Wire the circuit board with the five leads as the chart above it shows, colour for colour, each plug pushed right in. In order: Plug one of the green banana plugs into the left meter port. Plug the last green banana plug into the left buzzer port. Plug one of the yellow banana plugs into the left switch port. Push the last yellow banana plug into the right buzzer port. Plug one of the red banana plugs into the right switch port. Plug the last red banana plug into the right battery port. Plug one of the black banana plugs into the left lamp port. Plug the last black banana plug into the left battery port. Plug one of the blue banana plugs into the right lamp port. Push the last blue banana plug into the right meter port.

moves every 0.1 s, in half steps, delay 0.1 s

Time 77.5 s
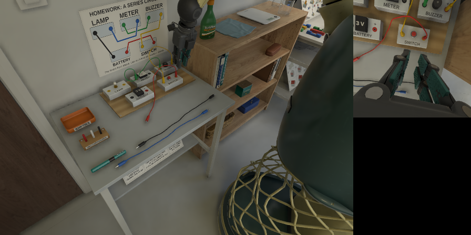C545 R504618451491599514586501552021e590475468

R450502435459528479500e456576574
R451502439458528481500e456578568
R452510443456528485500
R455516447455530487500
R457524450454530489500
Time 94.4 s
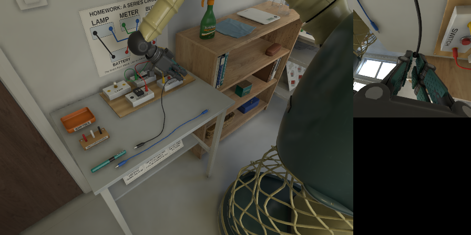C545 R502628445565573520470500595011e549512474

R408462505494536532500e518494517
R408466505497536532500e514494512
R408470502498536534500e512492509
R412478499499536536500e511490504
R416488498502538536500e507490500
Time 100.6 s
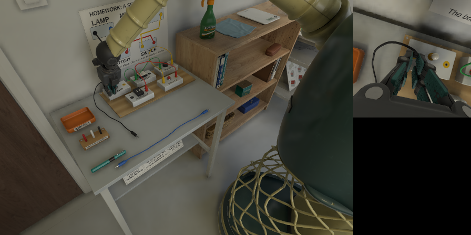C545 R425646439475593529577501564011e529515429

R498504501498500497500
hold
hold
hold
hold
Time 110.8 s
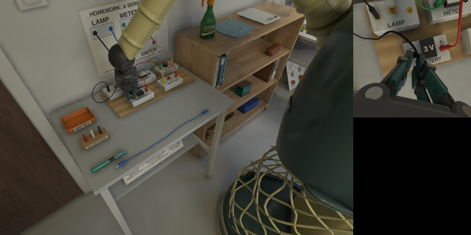C545 R451641427493593535599501517011e537501418

R500512500
R502510499
R500512500
R500514500
R500516500e494510505
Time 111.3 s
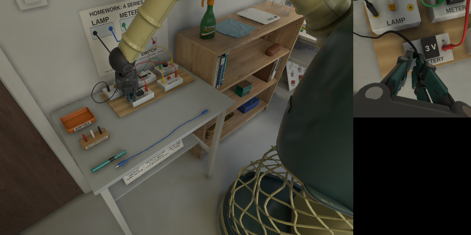C545 R451644426493593535599501517011e536502417

R500514500500500500500e494508505
R501518502
R501520502
R501522502
R501522502
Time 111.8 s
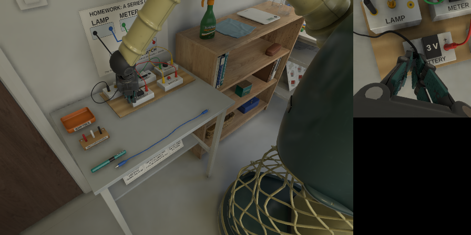C545 R451646426493593537599501517011e534504416

R501526502
R498502501500500500500
R498502501497500500500
hold
hold
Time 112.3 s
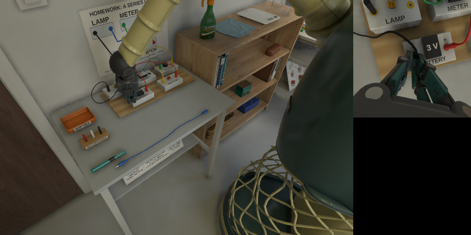C545 R451646426493593537599501516011e535504415

hold
hold
R500500500500500500500
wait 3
R500500500500500500515
R500500500500500500510
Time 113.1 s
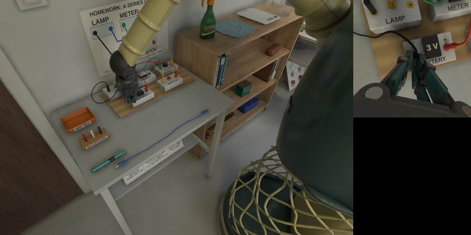C545 R451646426493593537599501516011e535503415

hold
hold
hold
R501480492497500500500
R504452482
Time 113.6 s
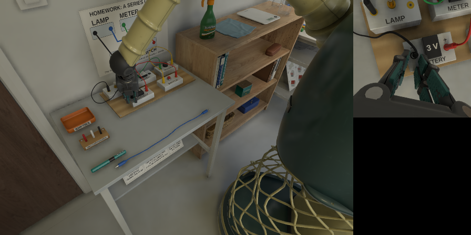C545 R451646426493593537599501516021e534503415

R505424474e533458500
R506410465e540450500
R513406465496494498500e547446509
R525410466490488497500e555444529
R541436474484478495500e554454567
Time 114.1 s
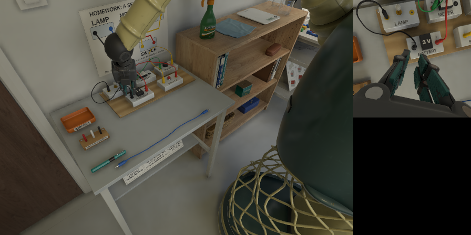C545 R453627419492594535598501518021e544492416

R555468486477468493500e548470607
R562492498472462489500
R564498502470458487500
R564500499472458483500
R563500500474458482500
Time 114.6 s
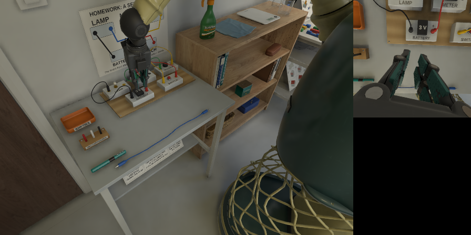C545 R467618415493599512589501546021e557485443

R561502501474458479500e522548629
R561502501476458478500e517556618
R560502502477460477500e511558597
R560502500481460475500e504556578
R559506498482458473500
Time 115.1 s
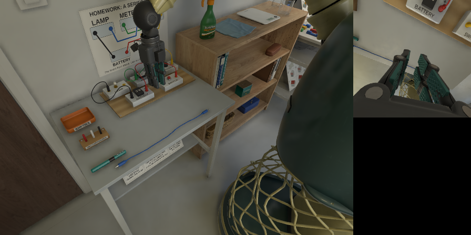C545 R483617415510599490565501576021e563495473

R554508499484458472500
R552512499487458470500
R547516499489458468500
R543522497490458467500e458552504
R539526498493458468500e452552493
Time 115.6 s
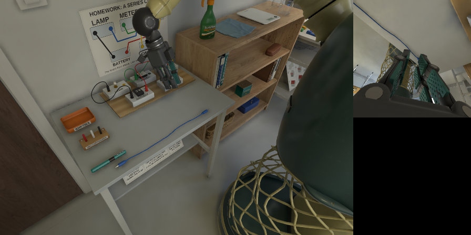C545 R498619415540591487531500595021e560508483

R538530497496458468500e447548480
R535534496499458468500e444544470
R534536495500458467500e440542460
R534536495503458468500e441542455
R534534492504458469500
